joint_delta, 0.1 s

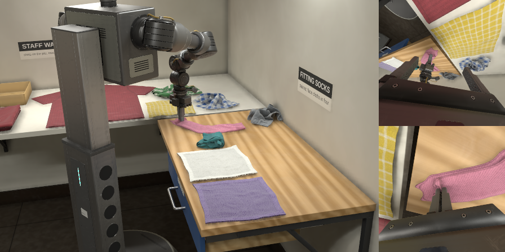R joints 75 -12 -118 69 -62 -5 -6, 455 46 825, 0 0 -100, 0 -100 0, 3. L joints 73 70 -88 119 -49 4 62, 441 298 1005, 16 -55 -82, 96 27 0, 109. Torso joints 845. Base. Camera -990 -1459 1608, 66 66 -37, 70 -72 -3

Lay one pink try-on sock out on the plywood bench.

R500483494482487505503511 L500501500500500501499500 B500500500
